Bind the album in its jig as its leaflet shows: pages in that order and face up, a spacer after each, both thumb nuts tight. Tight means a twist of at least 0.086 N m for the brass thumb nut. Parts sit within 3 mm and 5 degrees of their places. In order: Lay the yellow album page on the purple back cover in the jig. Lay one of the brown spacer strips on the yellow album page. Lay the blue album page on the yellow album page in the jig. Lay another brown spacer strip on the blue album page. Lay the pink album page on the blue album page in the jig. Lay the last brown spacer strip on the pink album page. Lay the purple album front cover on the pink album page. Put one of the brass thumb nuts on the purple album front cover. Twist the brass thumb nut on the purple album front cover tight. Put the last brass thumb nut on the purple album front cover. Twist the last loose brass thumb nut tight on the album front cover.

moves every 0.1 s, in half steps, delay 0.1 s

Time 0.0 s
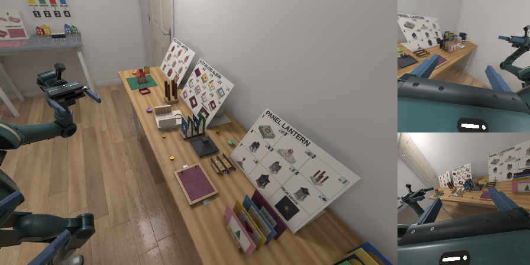C540 R437581289542509590587522457110e427647215 L406591386581512443444494418110e341656430

hold
R500498500 L500498500
R500490500e500490500 L500490500e500490500
R500478500e500478500 L500478500e500478500
R500468500e499468502 L500468500e498468499
R500460500e500462500 L500462500e500462500
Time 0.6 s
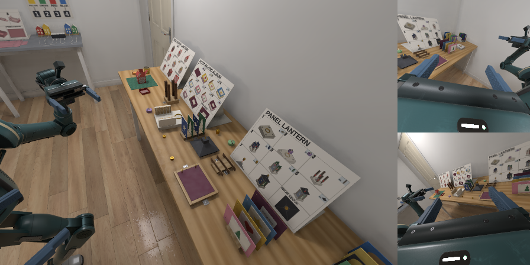C540 R438578289542509590587523457110e427644215 L406588386581512443443494418110e341653430

R500452500e502452496 L500454500e503454503
R500450500e503448495 L500450500e504450506
R500456500e501454498 L500454500e501454503
R500458500e500458500 L500456500e500456500
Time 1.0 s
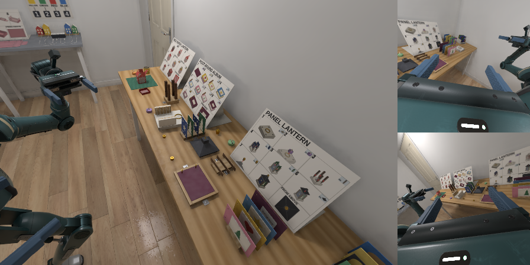C540 R438568288542509590587523457110e428634214 L406578386581512443443494418110e341643431

R500458500e500458500 L500458500e500458500
R500460500e500460500 L500462500e500462500
R500464500e500464500 L500464500e499464497
R500460500e500462500 L500460500e500460500
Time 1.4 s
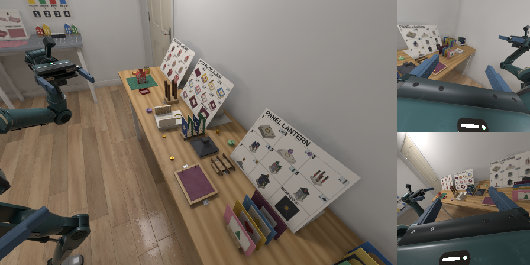C540 R438559288542509590587523457110e428625214 L406569386581513443443494418110e341634431

R500460500e500462500 L500460500e500460500
R500460500e500460500 L500460500e500460500
R500462500e499462502 L500462500e501462498
R500460500e500460500 L500460500e500460500
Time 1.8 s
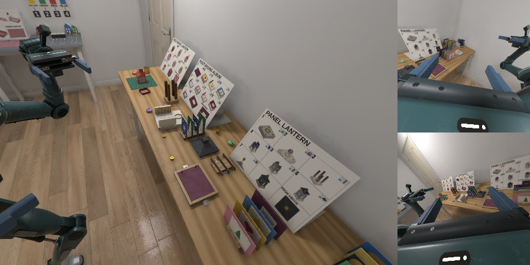C540 R438551288542509590587523457110e428616214 L406561386581512443443494418110e341625431

R500462500e500462500 L500462500e498462499
R500462500e499462502 L500462500e498462499
R500460500e500460500 L500460500e500460500
R500460500e500460500 L500460500e500460500
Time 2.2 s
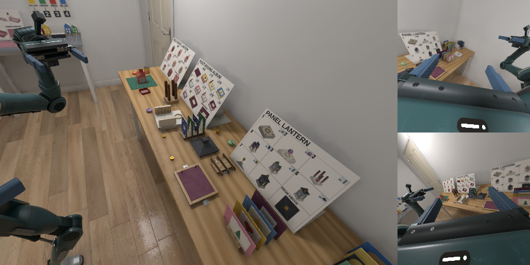C540 R438542288542509590587523457110e427608214 L406552386581512443443494418110e341617431

R500460500e500460500 L500460500e500460500
R500462500e499462502 L500460500e501462498
R500460500e500460500 L500460500e501460498
R500462500e499462502 L500464500e498464499
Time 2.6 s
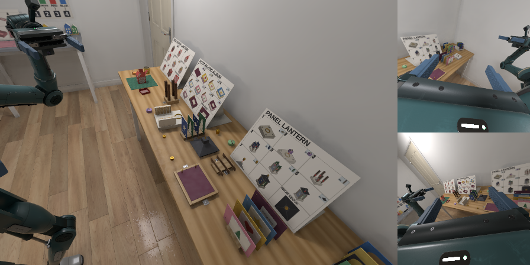C540 R438533288542509590587523457110e427599214 L406543386581512443443494418110e341608431

R500470500e497472505 L500470500e495470496
R500480500e497482505 L500478500e496480494
R500490500
hold
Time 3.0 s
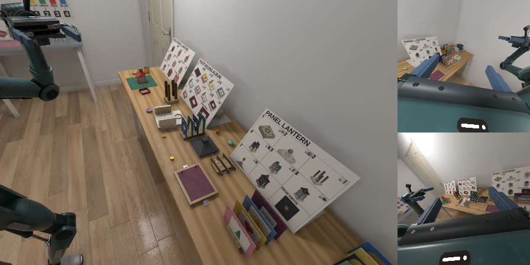C540 R438527288542509590587522457110e427593215 L406537386581512443444494418110e341601430

hold
hold
hold
hold
B504499500
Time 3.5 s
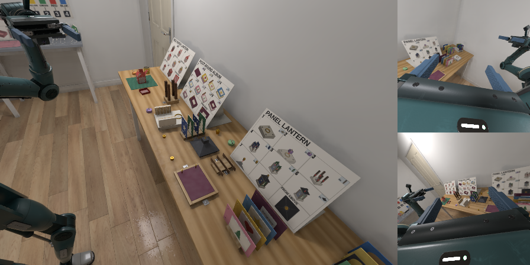C540 R438526288542509590587523457110e427592215 L406536386581512443443494418110e341601430

B511496499
B521493499
B531490498
B540487498
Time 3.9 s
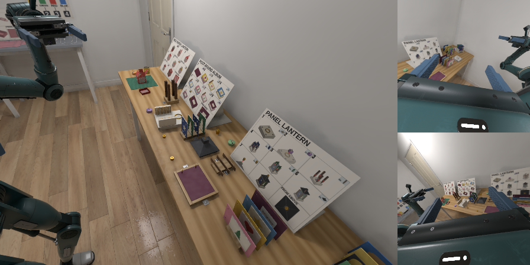C540 R444526289543509590587522457110e432592215 L412536387581512443443494418110e346601430

B547485497
B553483497
B558481497
B561479497
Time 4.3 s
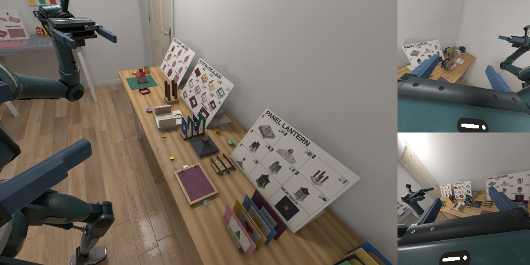C540 R466526290543509590587522456110e452592217 L435536388581512442443494418110e368601432

B563479496
B564479496
B564479497
B561480497
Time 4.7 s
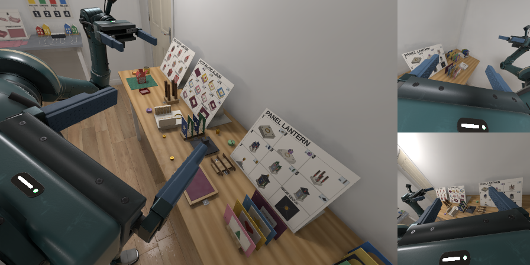C540 R495526291544509589586523455110e480592218 L466536389580512441442494419110e398601434

B557481497
B553483497
B546485497
B538487498
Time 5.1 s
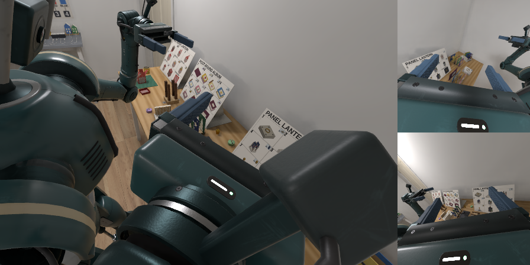C540 R521527292545509589586523454110e506592219 L493536391580513441441494420110e426601436

B530490498
B521493499
B511496499
hold
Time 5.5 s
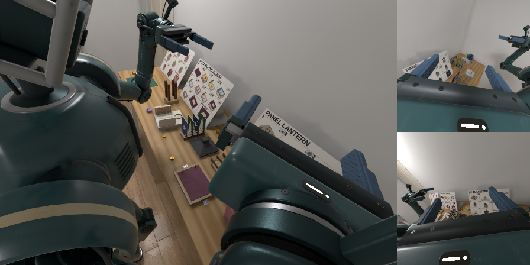C540 R534527292545509589586523454110e520592219 L506537391579513440441494420110e441601437

hold
hold
hold
hold
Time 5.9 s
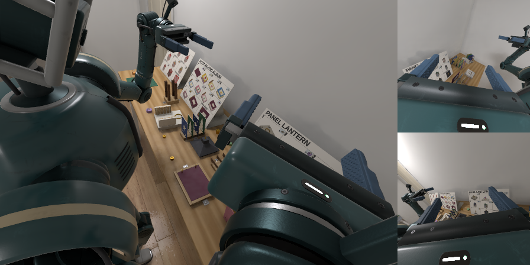C540 R533526292546509589586523454110e520592219 L505536391579512440441494420110e442601437

hold
hold
hold
R496500505500498500500
R489498510499492497500
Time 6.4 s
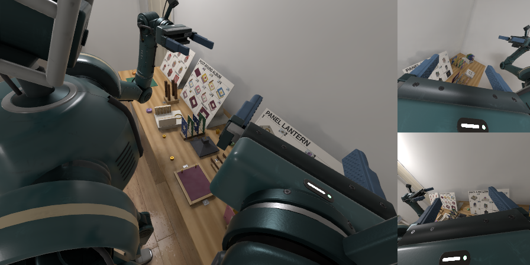C540 R533526292545509589586523454110e520592219 L505536391579512440441494420110e442601437

R481498518498486495500e504498502
R471496524499480493500e504498502
R462494529499474493500e505496503
R453492531500468491500e506496505
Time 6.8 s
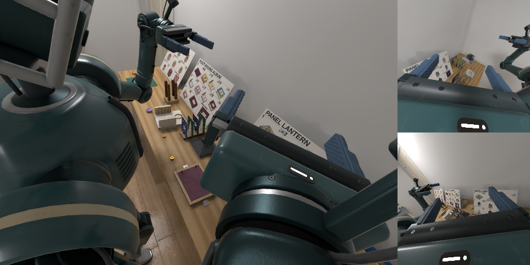C540 R528526296535508593592518464110e521592219 L505536391579512440441494420110e442601437

R443490533502462490500e506496505
R433488535505458489500e507496508
R426484532507454490500e509494509
R419480527510450492500e509492509
